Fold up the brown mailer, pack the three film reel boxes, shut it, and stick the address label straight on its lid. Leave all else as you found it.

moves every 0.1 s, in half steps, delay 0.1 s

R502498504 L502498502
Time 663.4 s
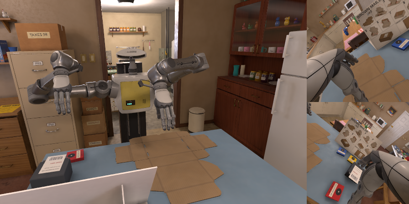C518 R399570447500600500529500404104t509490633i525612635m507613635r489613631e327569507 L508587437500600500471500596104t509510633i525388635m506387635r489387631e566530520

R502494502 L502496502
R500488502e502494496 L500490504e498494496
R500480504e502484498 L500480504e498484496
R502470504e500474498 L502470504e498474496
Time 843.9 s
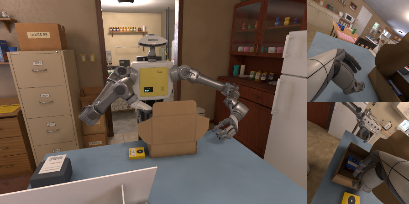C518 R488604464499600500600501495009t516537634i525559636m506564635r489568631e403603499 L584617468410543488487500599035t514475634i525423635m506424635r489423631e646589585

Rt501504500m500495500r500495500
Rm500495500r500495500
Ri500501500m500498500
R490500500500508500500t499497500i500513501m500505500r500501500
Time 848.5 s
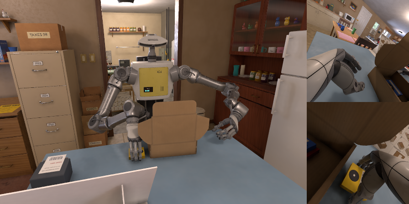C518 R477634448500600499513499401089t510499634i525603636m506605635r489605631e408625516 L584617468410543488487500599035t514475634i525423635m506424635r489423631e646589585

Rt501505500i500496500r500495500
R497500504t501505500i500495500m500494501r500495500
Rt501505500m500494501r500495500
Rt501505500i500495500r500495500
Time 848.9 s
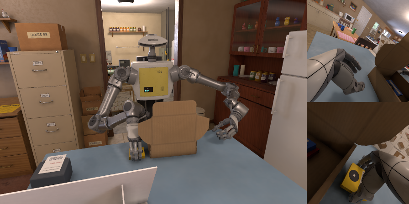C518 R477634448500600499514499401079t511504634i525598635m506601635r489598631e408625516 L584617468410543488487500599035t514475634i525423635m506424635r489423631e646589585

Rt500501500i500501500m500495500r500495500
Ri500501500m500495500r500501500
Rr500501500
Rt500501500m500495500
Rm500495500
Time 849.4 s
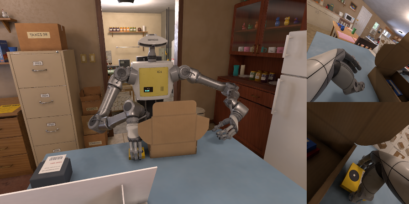C518 R477634449500600499514499401076t511506634i525597635m506598635r489598631e408625517 L584617468410543488487500599035t514475634i525423635m506424635r489423631e646589585

hold
Rt501511500i500495500m500498500r500499500
Rt501520500i499490500m500495500r500498500
Rt502528498i499486500m500492500r500496500
Rt501526498
Rt501527498i499485500m500490500
Rt501526498r500496500
Rt501527498
R496484509t501527498
R492452521t501527498r500496500
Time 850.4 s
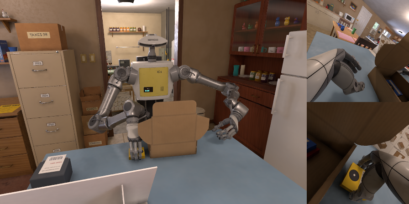C518 R477632450500600500513500401075t511506634i525597635m506597635r489597631e408625516 L584617468410543488487500599035t514475634i525423635m506424635r489423631e646589585

R490424531t501527497
R494412535t501527497
R500414536t501527497e505462458
R510418534t501527498e496442444
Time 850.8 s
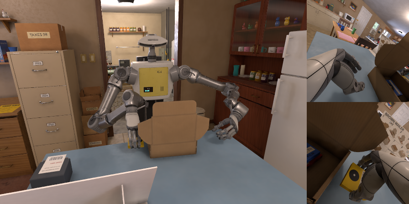C518 R477615457500600499513499401075t511506634i525597635m506597635r489597631e409620511 L584617468410543488487500599035t514475634i525423635m506424635r489423631e646589585

R529434530t501527498e501434439
R559460523t501527498e527444442
R578480516t501527497e544452447
R585492513t501527497e553460453
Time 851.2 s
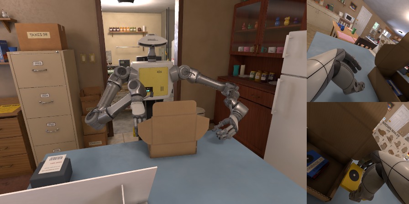C518 R490608461500600499513500401075t511506634i525597635m506597635r489597631e413609499 L584617468410543488487500599035t514475634i525423635m506424635r489423631e646589585

R585496511t500527497e556466459
R587498512t500527498e562464462
R585496511t500527498e554448459
R587496512t500527498e547430454
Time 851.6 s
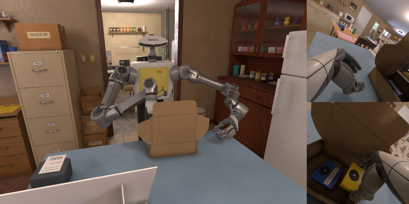C518 R509608463499600500513500401075t511506634i525597635m506597635r489597631e425600490 L584617468410543488487500599035t514475634i525423635m506424635r489423631e646589585

R580508508t500527497e542432461
R570526505t500527497e536444472
R551550501t500527497e516454480
R523570496t500527497e496478491
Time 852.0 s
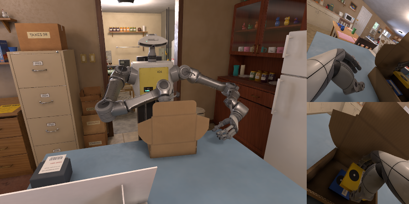C518 R522614463499600500513500401075t511506634i525597635m506597635r489597631e433587483 L584617468410543488487500599035t514475634i525423635m506424635r489423631e646589585

R503566494t500527498e487504502
R496542497t500527498m500491499
R496520501t500527498
R495514503t500527497
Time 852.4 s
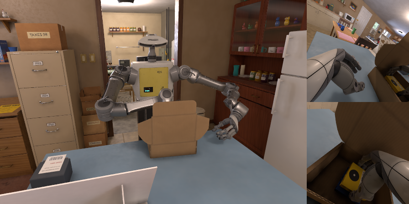C518 R523624462500600500513500401075t511506634i525597635m506597635r489597631e431588484 L584617468410543488487500599035t514475634i525423635m506424635r489423631e646589585

R498510502t500527497r500496500
Rt500527497
R498500502t500527497i500485500
Rt500527497
Rt499527497
Rt499514500i499493500m500496500r500498500
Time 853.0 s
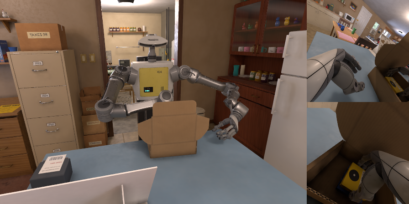C518 R522626462500600500513500401077t511504634i525597635m506598635r488598631e431589484 L584617468410543488487500599035t514475634i525423635m506424635r489423631e646589585

Rt500500501i499500500m499500500r499500500
Rt500499500i500501500m500501500r500501500
Ri500501500
Rt500500499i500501500m500501500r500501500
Ri500501500m500501500r500502500
Rt499496500i500505500m500505500r500505500
Rt499492500i500507500m500507500r500507500
Rt499494500i500505500m500505500r500504500
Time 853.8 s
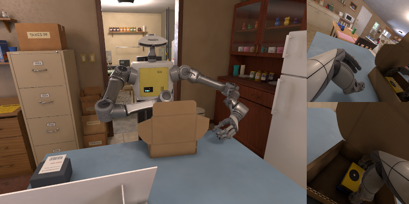C518 R522626462500600500513500401087t510500633i525603635m506603635r489603631e431589484 L584617468410543488487500599035t514475634i525423635m506424635r489423631e646589585

Rt500498500i500501500m500501500
hold
Ri500499500
Ri500499500
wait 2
R498496502 L498494502
R498488502e502488498 L498486502e499492496
R498476502e502474498 L498476502e497480495
R498462502e502462500 L498464502e497468495
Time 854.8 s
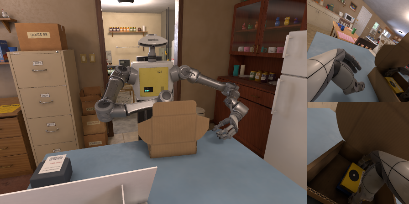C518 R522623462500600500513500401090t510497633i525604635m506604635r489605631e431587484 L584615468410543488487500599035t514475634i525423635m506424635r489423631e646586585

R498454502e502458500 L498454502e499460496
R498446502e504454499 L498444502e501456496
R498446502e504454499 L498444502e501456496
R498452502e504456499 L498450502e499458496
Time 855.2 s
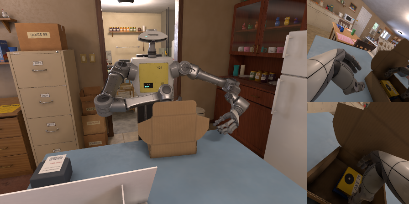C518 R522613462500600500513500401090t510497633i525604635m506604635r489605631e431577484 L584604468410543488487500599035t514475634i525423635m506424635r489423631e646576585

R498456502e502458500 L497456504e499462496
R498460502e502458500 L498458502e497464495
R498458502e502458500 L498458502e497462495
R498456502e502458500 L496456501e497462495
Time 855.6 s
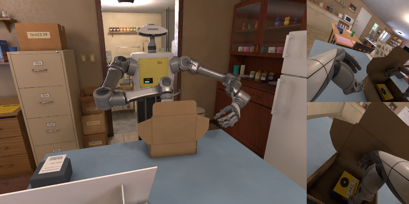C518 R522605462500600500513500401090t510497633i525604635m506604635r489605631e431568484 L584597468410543488487500599035t514475634i525423635m506424635r489423631e646568585

R498454502e502456500 L496454501e499460496
R497456504e502456500 L498454502e499460496
R497454504e502456498 L497454504e499460496
R498458502e502460500 L497458504e499464496
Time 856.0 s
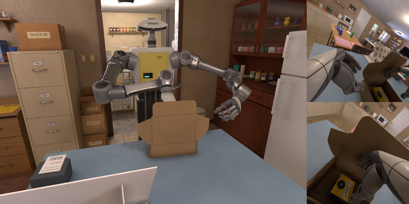C518 R522595463500600500514500401090t510497633i525604635m506604635r489605631e431559484 L584586468410543488487500599035t514475634i525423635m506424635r489423631e646558585

R498458502e502460500 L498458502e497464495
R498458502e502458500 L498456502e497462495
R498456502e502456500 L498454502e499460496
R498458502e502458500 L498456502e497462495
